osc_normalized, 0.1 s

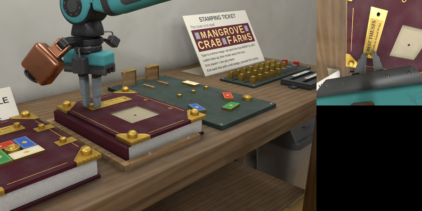R 769 263 50, 0 0 -100, -92 -39 0, 19. Base. Camera 78 705 315, 68 -65 -32, -69 -72 -1

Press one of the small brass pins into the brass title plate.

[0.001, 0.001, 0.056, 0.000, 0.000, 0.000, 0.66, 0.000, 0.000, 0.000]
